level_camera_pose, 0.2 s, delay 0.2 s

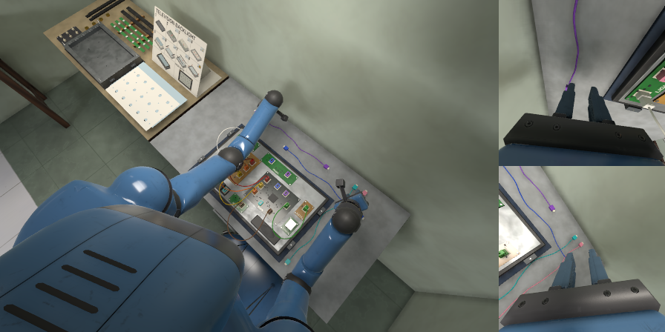R 327 918 268, 41 74 54, 77 -60 22, 28. L 5 1082 733, -21 94 27, -68 6 -73, 28. Base. Camera 1155, -5 92 39, 100 6 0
R582729317541574554577440522028 L501771433479594527432506427028 B500500500

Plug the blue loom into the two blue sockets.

R582738316549577539581442513028 L515772417465586538429502429028
